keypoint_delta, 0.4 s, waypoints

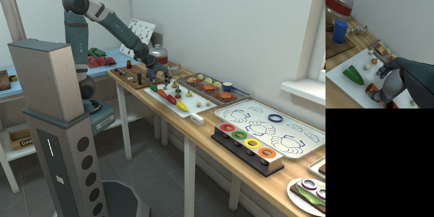R -32 531 1293, -3 100 2, 85 1 53, 45, tips 15 17 124, 24 77 125, 6 77 125. Base. Camera 605, -2 46 89, 100 4 0

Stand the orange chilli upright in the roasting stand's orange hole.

R502504492496500496504501499t500500500i500500500m500500500 B500500500
